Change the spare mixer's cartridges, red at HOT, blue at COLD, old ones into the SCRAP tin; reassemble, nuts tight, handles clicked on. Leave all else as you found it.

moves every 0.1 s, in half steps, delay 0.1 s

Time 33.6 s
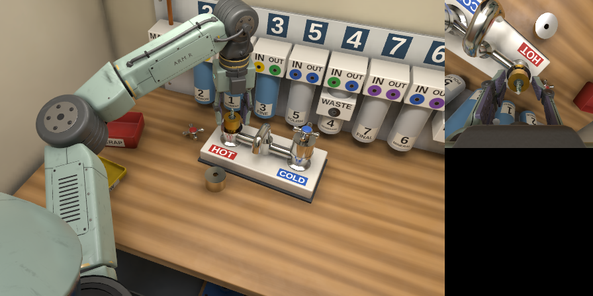C546 R509641412500600500401500484048e437608365

R500500500500416500460e498484495
R500500500500388500500
R500500500500382500500e498476490
R500500500500380500500
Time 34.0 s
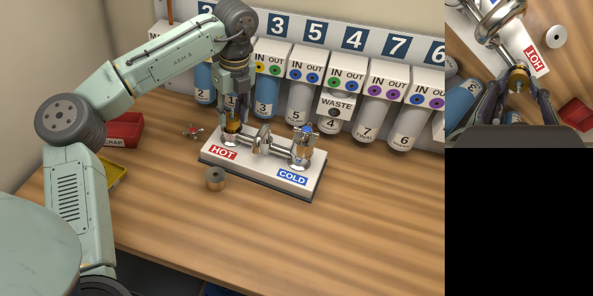C546 R509642412500600500418500443039e437606364

R500500500500380500500e500476491
R500500500500378500500
R499500502500378500500e501474489
R499500502500382500500
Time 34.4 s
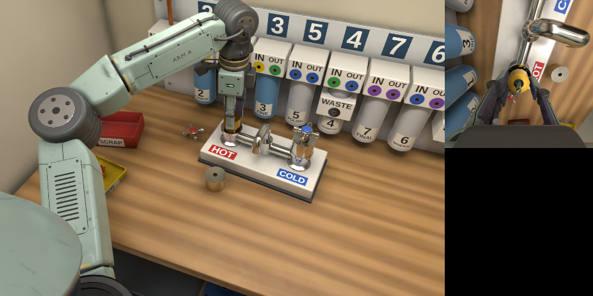C546 R509641412500600500491500400039e436602362

R499498502500382500500e504474488
R499496502500382500500e502492496
R499494502500378500500
R499492502500380500500e503502504
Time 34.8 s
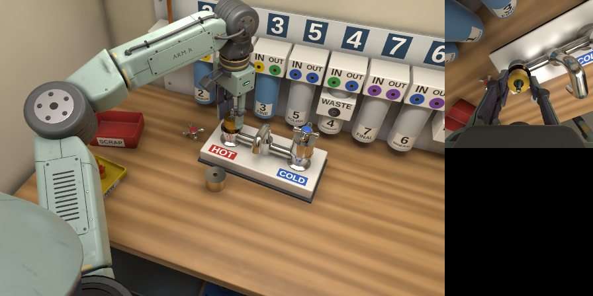C546 R509641412500600500569500427039e437598361

R499490502500380500500e504498502
R499490502500378500500
R499490502502380501500e503498499
R497490501502378501500e501494498
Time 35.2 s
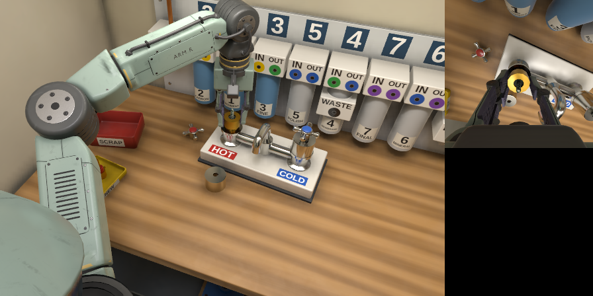C546 R509641412500600499600500504039e437598361

R497490501502380501500e502500501
R497490501502380501500e503496499
R497490501500380500500
R498490499500380500500e503496499
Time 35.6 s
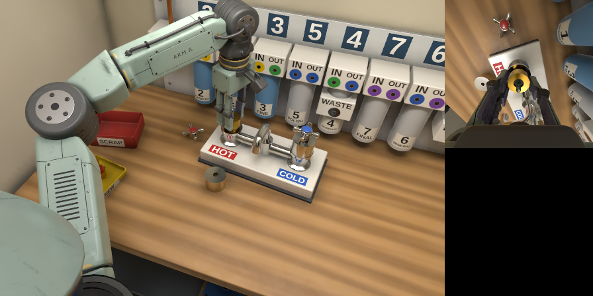C546 R509641412500600500561500579039e437598361

R500494500499388502500e503498499
R500500500499430502500
R500498500502474501500
hold
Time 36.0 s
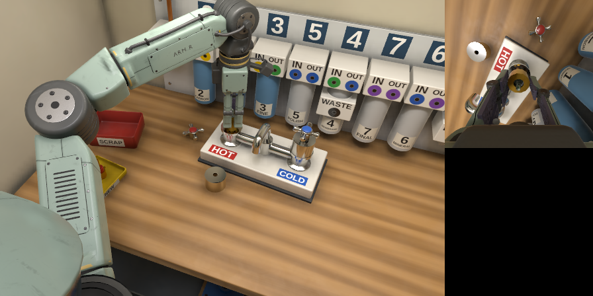C546 R509640413500600499493501600039e437597360

R500500500500500500500
R500498500500506500500
R500484500500534500500
R500466500500564500500
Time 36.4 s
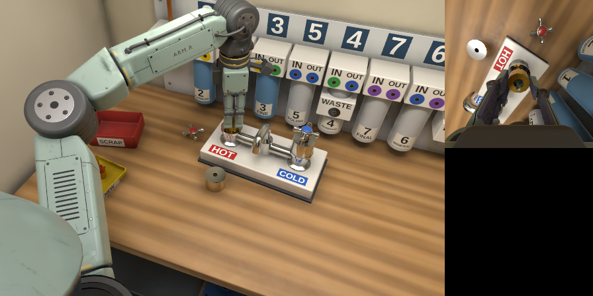C546 R509640412500600500492500600039e437597360

R500448500500580500500
R498438499500582500500e516488499
R490444493500584500500e507486495
R479464485499582502500e489496495
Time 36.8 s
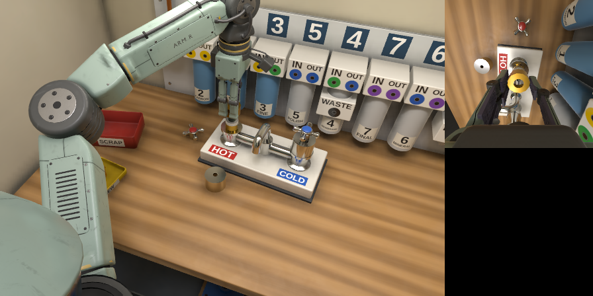C546 R509630413501600500543500590039e439597361

R458488472499582502500e457510492
R438504459500584500500e427520485
R423526452500584500500e408534478
R419544447497586501500e404542473
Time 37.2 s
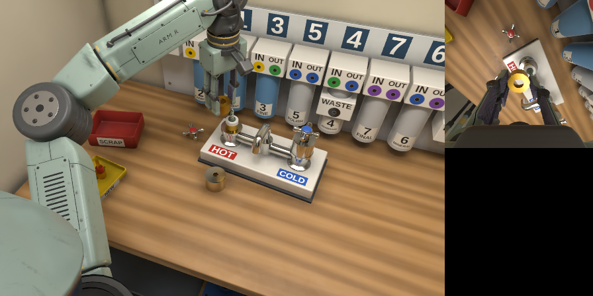C546 R501626407500600501586500551039e431598359

R426564451497582501500e410534465
R439578457497582501500e420534464
R453592469497584501500e437534470
R470598480497580501500e453544483
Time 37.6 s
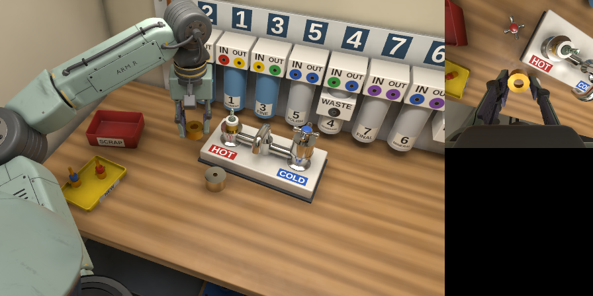C546 R486639397500600501600500493039e412605352

R485596490500556500500e470546494
R496586495500526500500
R500562500500508500500
R500542500
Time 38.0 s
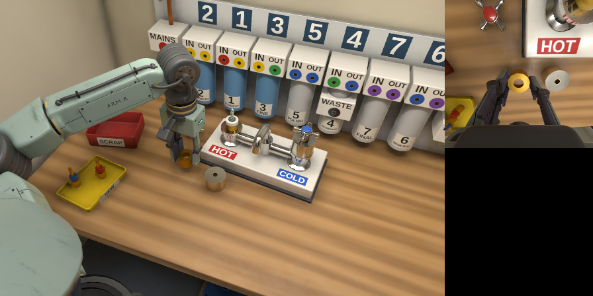C546 R481658394500600500589500454039e405615350

R500524500
R500514500500498500515
R500506500
R500502500500500500500
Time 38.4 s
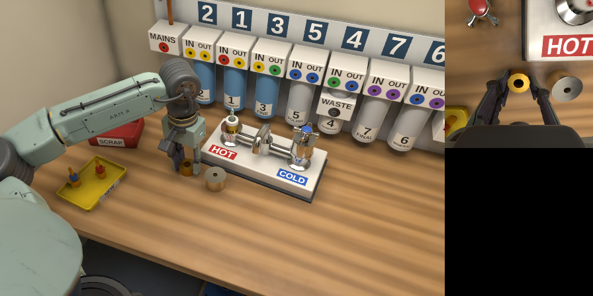C546 R481665395500600500588500453040e404619350

R500500500
hold
hold
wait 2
R500486500
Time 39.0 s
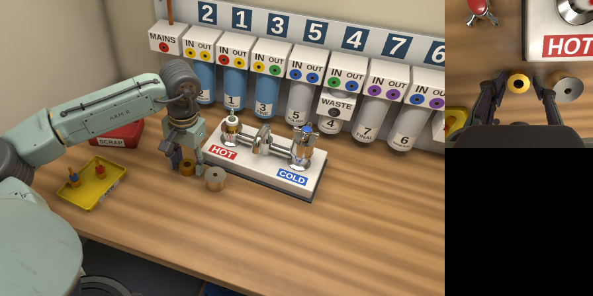C546 R481665394500600500588500453054e404619350

R500468500
R500442500e508468497
R504424502500500500492e513456497
R512412506e525452504
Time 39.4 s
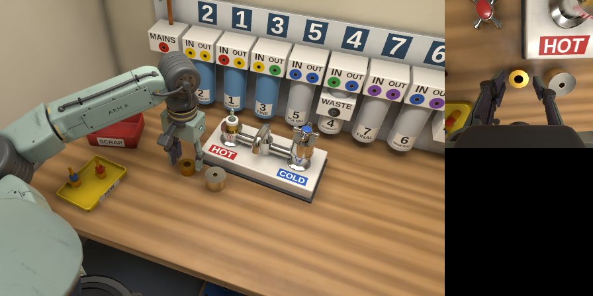C546 R481659395500600500588500453054e405616350

R522406514500498500500e537452510
R536408525e554450518
R552416535
R566434543500498500500
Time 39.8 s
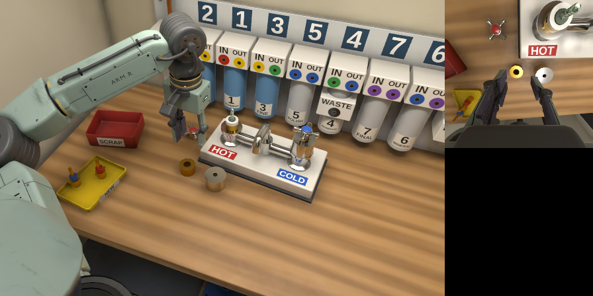C546 R486640397500600500589500454046e412605352

R576450550
R577468551
R570486547502498501500e585488527
R552506535e559492517
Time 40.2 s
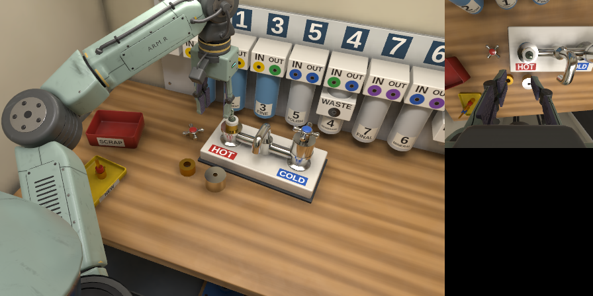C546 R501628407500600499589499455046e431599360

R533522524e532506512
R516544513e505520512
R506558505e488528510
R499552502e483526507
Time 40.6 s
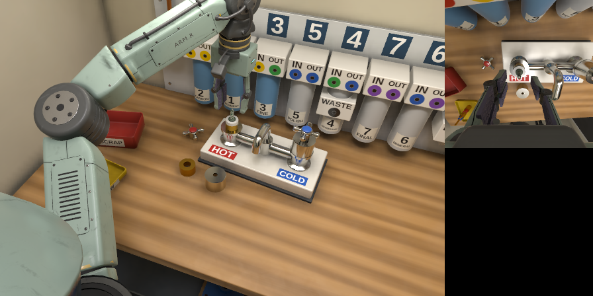C546 R509632412500600500590500456046e440600363

R500538500e487518503
R500524500
R500516500
hold
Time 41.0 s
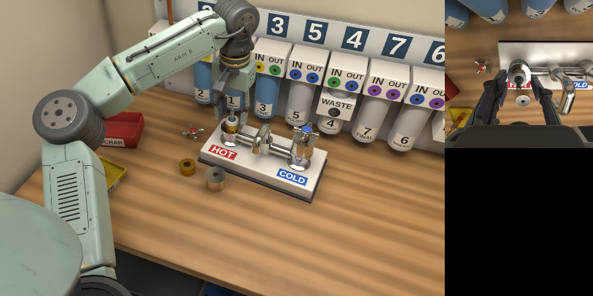C546 R509640412500600500590500456046e437604364

hold
hold
R500500500500500500460
R500500500500500500460
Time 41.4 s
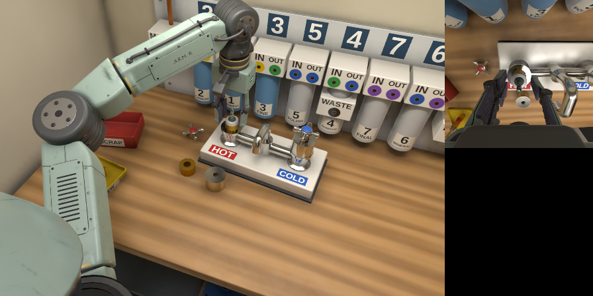C546 R509641412500600500590500456046e437605364

R500500500500500500460
R500500500500500500460
hold
hold
